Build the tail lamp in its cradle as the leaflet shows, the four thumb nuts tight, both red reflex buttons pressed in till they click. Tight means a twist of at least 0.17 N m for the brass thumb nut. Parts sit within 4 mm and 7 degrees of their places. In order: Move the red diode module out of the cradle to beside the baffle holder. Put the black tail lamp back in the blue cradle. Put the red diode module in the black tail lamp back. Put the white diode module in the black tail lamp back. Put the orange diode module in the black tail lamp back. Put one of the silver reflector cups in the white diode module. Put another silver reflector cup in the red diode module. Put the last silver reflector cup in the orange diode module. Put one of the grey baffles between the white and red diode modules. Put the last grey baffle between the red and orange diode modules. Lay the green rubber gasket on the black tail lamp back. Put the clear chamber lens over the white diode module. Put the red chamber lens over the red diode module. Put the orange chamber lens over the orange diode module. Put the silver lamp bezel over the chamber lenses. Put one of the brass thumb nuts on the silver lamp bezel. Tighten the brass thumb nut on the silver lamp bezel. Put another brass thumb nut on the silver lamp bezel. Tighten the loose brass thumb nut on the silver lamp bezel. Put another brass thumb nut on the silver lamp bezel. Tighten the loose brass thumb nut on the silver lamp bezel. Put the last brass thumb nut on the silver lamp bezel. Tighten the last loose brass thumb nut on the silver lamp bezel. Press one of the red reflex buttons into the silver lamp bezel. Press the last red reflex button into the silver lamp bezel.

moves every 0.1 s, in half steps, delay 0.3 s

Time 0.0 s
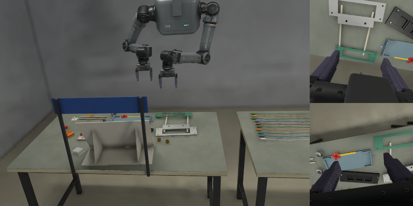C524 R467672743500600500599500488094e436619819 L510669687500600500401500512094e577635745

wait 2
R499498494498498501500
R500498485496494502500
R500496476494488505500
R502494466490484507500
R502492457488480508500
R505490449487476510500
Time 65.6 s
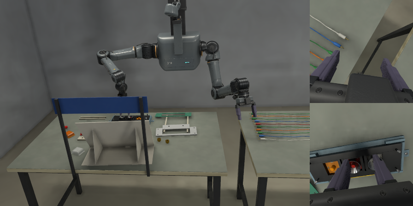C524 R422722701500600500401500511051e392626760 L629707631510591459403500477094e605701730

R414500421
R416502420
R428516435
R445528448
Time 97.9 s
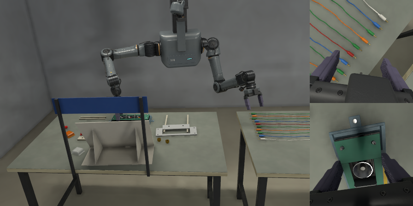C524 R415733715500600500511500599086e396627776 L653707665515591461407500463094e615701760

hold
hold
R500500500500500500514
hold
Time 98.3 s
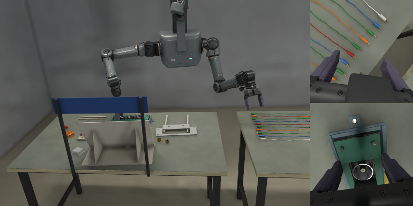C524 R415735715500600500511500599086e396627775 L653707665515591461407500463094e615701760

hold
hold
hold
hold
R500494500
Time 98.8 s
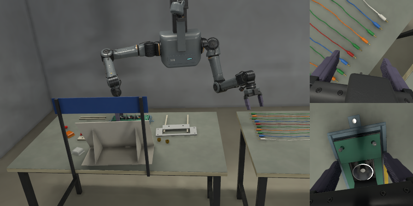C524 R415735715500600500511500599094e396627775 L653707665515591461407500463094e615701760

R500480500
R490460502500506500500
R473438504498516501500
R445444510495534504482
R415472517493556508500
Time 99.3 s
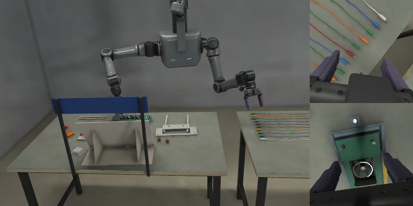C524 R414730715500600500513500599094e396627778 L653707665515591461407500463094e615701760

R395494520490570507500
R388500521487572506500
R390500520486570507500
R391500522485570505500e503508540
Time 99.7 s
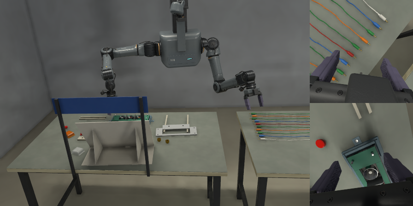C524 R397722719495600495550506586094e395626789 L653707665515591461407500464094e615701760

R391500522484570503500e503512534
R392498519482570504500
R390498520481570502500
R390500520478570501500
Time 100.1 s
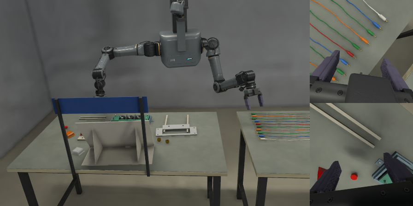C524 R372722723488599489587516546090e395627798 L653707665515591461407500464094e615701760

R391500522478568499500
R391498522477568498500
R392498519475568498500e502510495
R392498519472566497500e498512486
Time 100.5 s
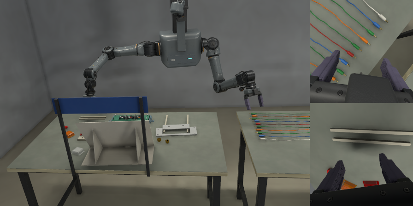C524 R348722728479596482598519492076e395628801 L653707665515591461407500464094e615701760

R398498517473562495500e500504471
R406498517475558494500e497498460
R425498511479544497500e498494463
R452500507486528498500e501496473
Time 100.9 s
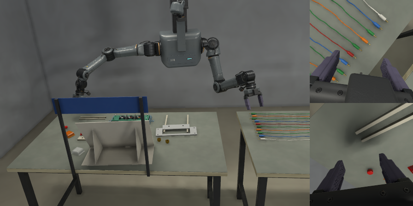C524 R324722734472593476581510442076e395629797 L653707665515591461407500463094e615701760

R478500504493516499500e500496485
R492500502
hold
hold
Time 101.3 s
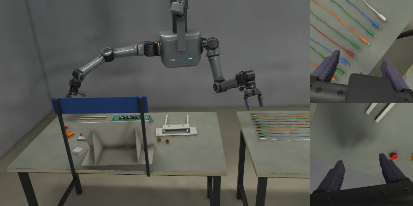C524 R312721736468591473564500423076e395628790 L653707665515591461407500463094e615701760

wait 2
B501500501
B504499509
B510496523
B518494539
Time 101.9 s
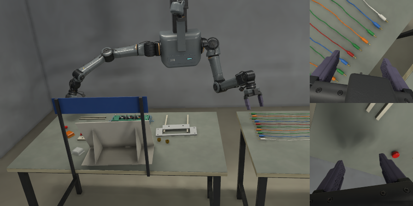C524 R312721736467591473564500423076e395628790 L653707665515591461407500463094e615701760

B524492552
R501500493 B528492561
B531492566
B531491567
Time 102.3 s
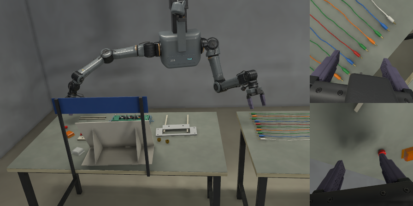C524 R317721711470591470570500429076e395628767 L663707670519591462410500455094e617701762

B529491563
B525492556
B520494544
B513496530
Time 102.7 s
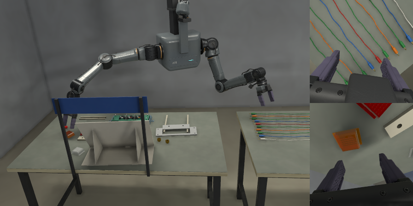C524 R338722653477591465583500444076e402628724 L684707683526591467421500438094e620701764

B506498513
hold
hold
hold
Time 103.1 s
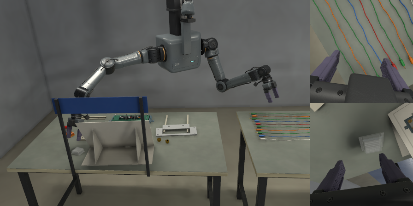C524 R355722621481591462589500455076e409628704 L696707693530591470429500429094e622701765

hold
hold
hold
hold
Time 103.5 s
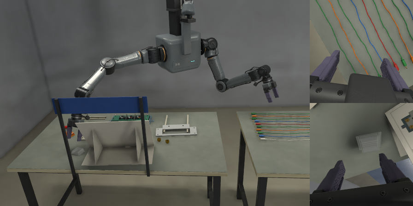C524 R354722622481591463589500455076e408628705 L695707694530591470429500429094e622701766

hold
R503510496
R507524492
R513542485
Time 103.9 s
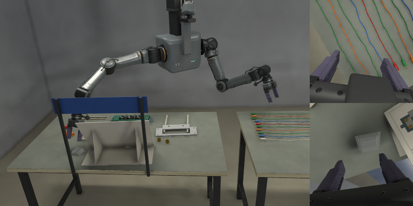C524 R354722622481591462589500455076e408628705 L695707694530591470429500429094e622701766

R514558478500498500500
R507558477
R500550480e533544456
R494536487
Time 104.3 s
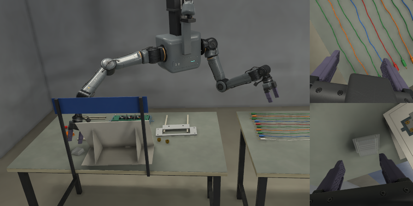C524 R356729619481591462589500455076e413630697 L695707694530591470429500429094e622701766

R493528494
R498514496
hold
hold
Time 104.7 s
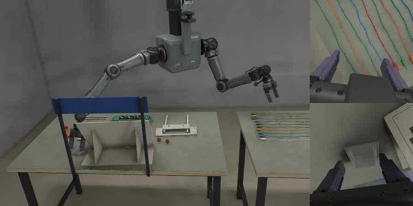C524 R356739616481591463590500455076e418638690 L695707694530591470429500429094e622701765

R499498498500500500468
hold
hold
hold
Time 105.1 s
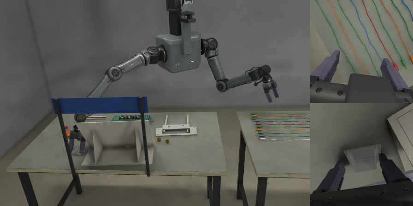C524 R356739616481591462589500455076e419639690 L695707694530591470429500429094e622701765

hold
hold
hold
hold
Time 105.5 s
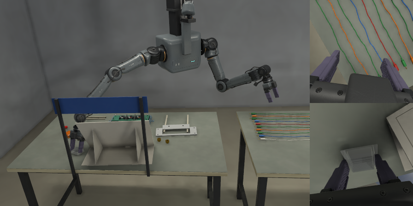C524 R356739615481591462590500455054e419639690 L695707694530591470429500429094e622701765

hold
hold
R499502503
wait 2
R499486507
R500466513
R503438525503496501500
R512420541504488500500
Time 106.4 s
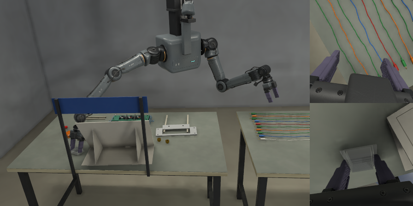C524 R356738616481591462589500455053e418637691 L695707694530591470429500429094e622701765

R531434567514466502500e450452596
R551458586523444502500e462456584
R569478581524432504500
R584494567523428502500
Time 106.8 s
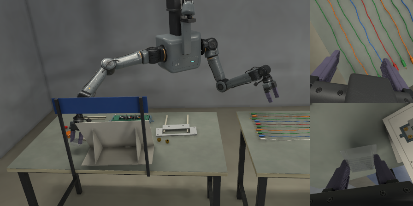C524 R359724626484592464594503467053e407626708 L695707693530591470429500429094e622700766

R603500556522426499500
R616502550518426496500
R622502544515426495500
R624502544512424492500
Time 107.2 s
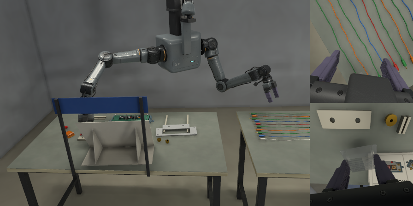C524 R378721641498597476598507521053e403618720 L695707694530591470429500429094e622701765

R624502544508424489500e500490509
R626500543507426488500e498496505
R626500543504426485500
R626500543500426482500
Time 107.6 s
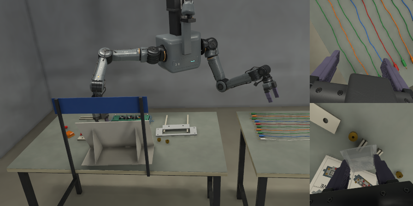C524 R405721651513598488571499571053e403614723 L695707694530591470429500429094e622701765

R625502545500426480500
R624500544497428479500
R615498539494434478500e503510483
R600498535494442478500e503516483
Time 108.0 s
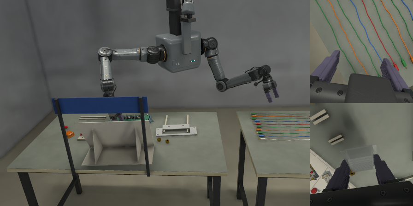C524 R432721660528596501521493598053e403613722 L695707694530591470429500429094e622700766

R574498525494458483500
R544498515495476489500
R519500509497488495500
R505500502
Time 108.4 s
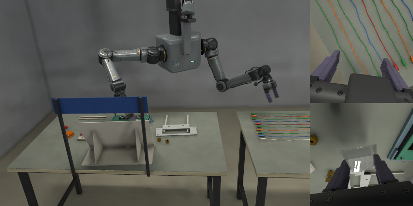C524 R454721667539591511477498597053e404616718 L695707694530591470429500429094e622701765

hold
hold
hold
hold
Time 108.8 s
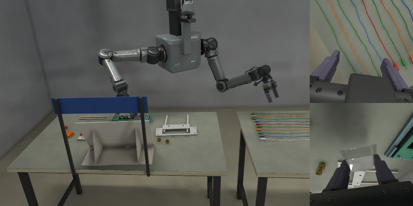C524 R457720668541591512472500596053e404616718 L695707694530591470429500429094e622701765

B499500496
B498500484
B497501468
B495501454
B494502443
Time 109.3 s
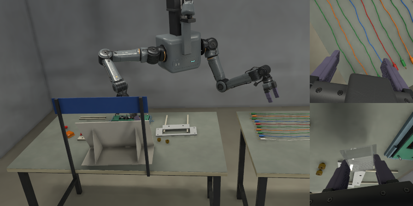C524 R455720670541591511474500596053e403616721 L694707691529591470428500431094e622701764

B493502436
B493502433
B493502436
B494501443
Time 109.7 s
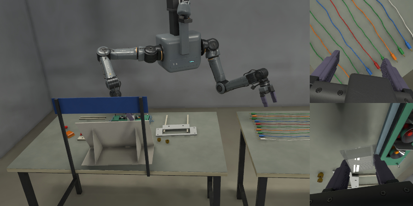C524 R438720688542591504490500600053e395616747 L677707668524591465417500444094e619701753

B495501453
B497501467
B498501483
R502500499502500499500
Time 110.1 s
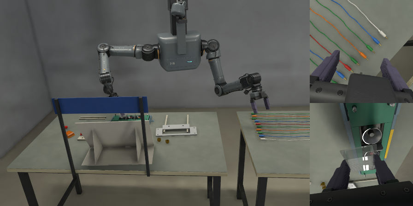C524 R425720708542591497507500600053e392616770 L657707650518591462409500458094e614701744

hold
hold
hold
hold
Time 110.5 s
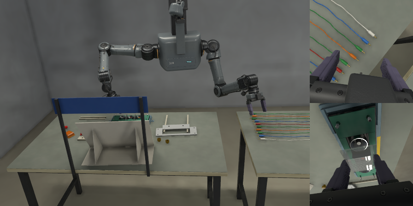C524 R422720714543590496511499599053e392616780 L652707645516591461407500462094e612701740

hold
R500510500
R498522501
R499526503
R499522503
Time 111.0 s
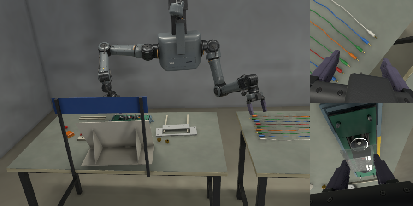C524 R422721714542590496511499599053e392616780 L651707645516591461407500462094e612701740

R498512501
R500504500
hold
hold
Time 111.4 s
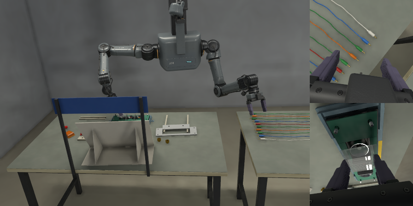C524 R422726715543590496511499599053e392617778 L651707645516591461407500462094e612701740

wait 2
R499500498
R501500497
R501498497
hold
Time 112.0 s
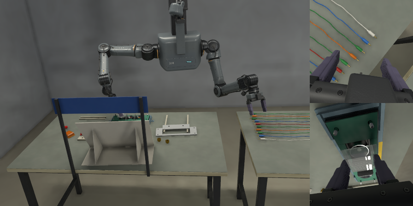C524 R422726714542590496511499599053e392617777 L651707645516591461407500462094e612701740

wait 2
R500502500
R500506500
R501508502
R499508503
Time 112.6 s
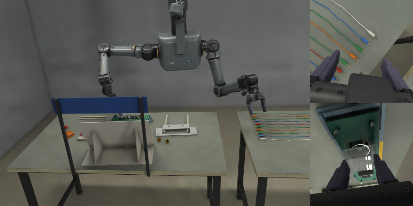C524 R422726714542590496511499599053e392617777 L651707645516591461407500462094e612701740

R498510501
R500510500
R500510500
R500510500
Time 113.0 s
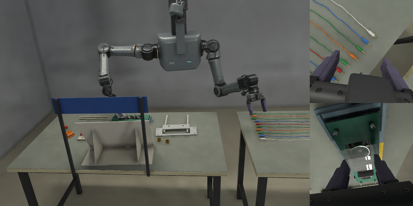C524 R422727714542590496511499599053e392618776 L651707645516591461407500462094e612701740

R500510500
R500508500
R500508500
R500508500
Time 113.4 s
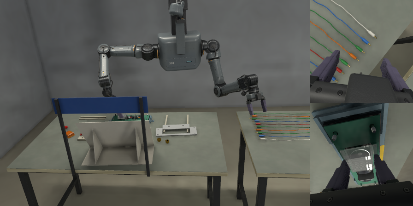C524 R422730714543590496511499599053e392619775 L651707645516591461407500462094e612701740

R500506500500502500514
R500504500500502500509
R498504501500500500500
hold
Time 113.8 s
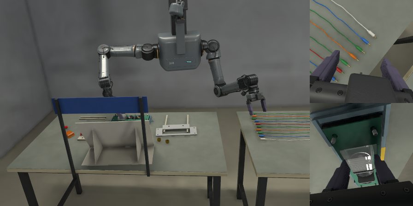C524 R422731714542590496511499599053e392619775 L651707645516591461407500462094e612701740

R500500500
hold
hold
hold
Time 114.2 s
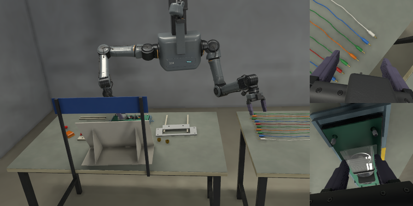C524 R421732714542590495512499599064e392619775 L651707645516591461407500462094e612701740

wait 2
R500486500
R496470497501502502500
R476456487506514504500
R452454472512526507518
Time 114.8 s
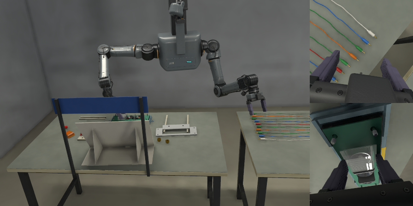C524 R422731714542590496512499599062e392618775 L651707645516591461407500462094e612701740

R422470455519542513500
R398492442523556516500
R388502435522564518500
R386504436523564520500
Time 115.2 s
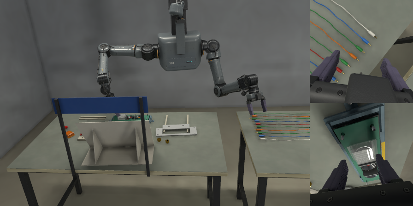C524 R414722710537593496526494596062e392618775 L651707645516591461407500462094e612701740

R387504438519564522500
R386502436515566522500
R384502437512568521500
R389506437510566522500e522534401
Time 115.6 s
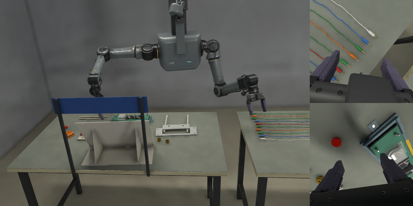C524 R389722696523597498569486571080e392625761 L651707645516591461407500462094e612701740

R401516445507558521500e531526397
R418522452504548518500e540524397
R451530475503528512500e534520427
R482530489
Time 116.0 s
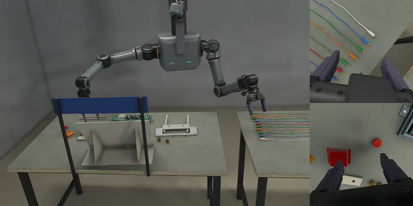C524 R365723683507600499596493527080e397632740 L651707645516591461407500462094e612701740

R495520498
R498506501499500503500
hold
hold
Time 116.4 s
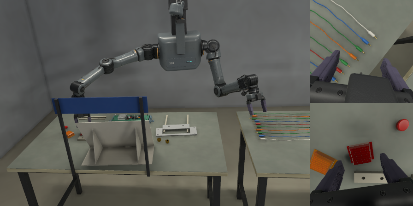C524 R356729678501600500600499510080e402636730 L651707645516591461407500462094e612701740

R500514500500500500486
R500528500
R502542499
R502548499
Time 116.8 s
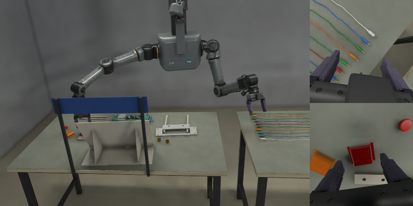C524 R356729678500600500600500510080e401636730 L651707645516591461407500462094e612701740

R499540498
R499526498
hold
hold
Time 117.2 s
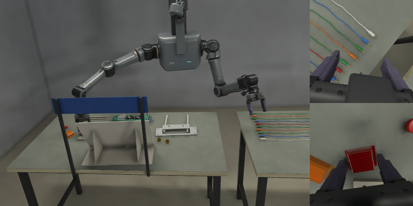C524 R356739678500600500600500510066e405642726 L651707645516591461407500462094e612701740

R500500500500500500478
hold
hold
hold
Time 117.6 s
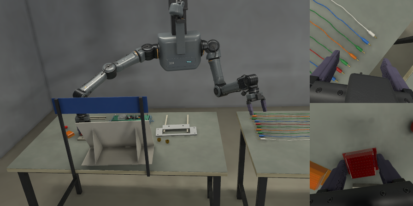C524 R356741678500600500600500510066e406643725 L651707645516591461407500462094e612701740

hold
hold
hold
hold
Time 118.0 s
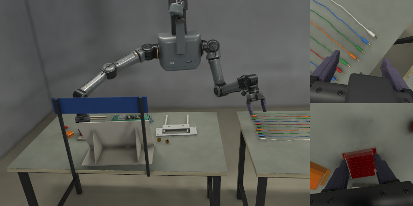C524 R356741678500600500600500510054e406643725 L651707645516591461407500462094e612701740

R498484501
R501464502500498500500
R509432505500494500500
R522414510500490500500
R544432519500478500500
